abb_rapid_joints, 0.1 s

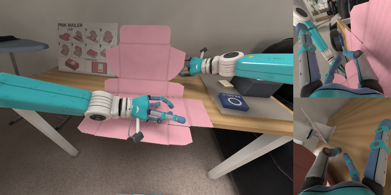R joints 47 34 -53 61 -48 21 -72, 653 -135 827, 60 73 -34, -30 -19 -94, 7, tips 0 -10 123, 95 0 109, 0 10 123, -93 0 111. L joints 50 31 -88 88 33 16 50, 387 -65 796, 14 -97 -18, -53 8 -84, 8, tips 0 11 123, 92 0 112, 0 -11 123, -93 0 112. Torso joints 433. Base. Head 2 40. Camera 162 3 1035, 77 3 -64, 4 -100 0
T_ROB_R: MoveAbsJ [47.4,34.2,-53.1,60.6,-48.4,20.8,-71.9], vmax, fine, tool0;
T_ROB_R: g_MoveTo 7.3;
T_ROB_R: Set_thumb [0.0,-10.3,122.8];
T_ROB_R: Set_index [95.3,0.0,109.4];
T_ROB_R: Set_middle [0.0,10.3,122.9];
T_ROB_R: Set_ring [-93.0,0.0,110.9];
T_ROB_L: MoveAbsJ [50.1,31.0,-88.0,88.5,33.1,15.6,49.9], vmax, fine, tool0;
T_ROB_L: g_MoveTo 8.2;
T_ROB_L: Set_thumb [0.0,11.0,123.5];
T_ROB_L: Set_index [92.3,0.0,112.0];
T_ROB_L: Set_middle [0.0,-10.6,123.2];
T_ROB_L: Set_ring [-92.6,0.0,111.7];
Set_torso [432.6];
Set_base [0.0,0.0,0.0];
Set_head [2.0,39.8];

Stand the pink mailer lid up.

T_ROB_R: MoveAbsJ [51.3,39.2,-63.0,67.9,-52.1,21.2,-64.8], vmax, fine, tool0;
T_ROB_R: g_MoveTo 7.6;
T_ROB_R: Set_thumb [0.0,-10.4,122.8];
T_ROB_R: Set_index [96.9,0.0,107.8];
T_ROB_R: Set_middle [0.0,10.6,122.8];
T_ROB_R: Set_ring [-99.0,0.0,105.9];
T_ROB_L: MoveAbsJ [50.2,30.9,-88.8,87.8,33.8,16.2,51.3], vmax, fine, tool0;
T_ROB_L: Set_thumb [0.0,11.0,123.6];
T_ROB_L: Set_index [96.2,0.0,108.0];
T_ROB_L: Set_middle [0.0,-10.9,123.4];
T_ROB_L: Set_ring [-102.6,0.0,100.7];
Set_base [-0.1,0.0,0.0];
